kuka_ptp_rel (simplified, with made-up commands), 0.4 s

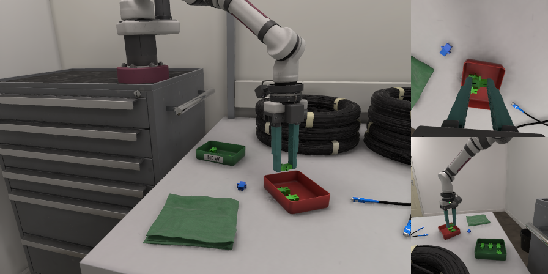R joints -14 94 30 -18 60 8, 547 132 824, 8 -1 -100, 15 99 0, 27. Camera 978 -285 1085, -84 44 -32, 47 88 -3

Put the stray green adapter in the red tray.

PTP_REL {A1 -0.62, A2 5.84, A3 -4.52, A4 -0.50, A5 -3.03, A6 5.21}
GRIP(0.0)
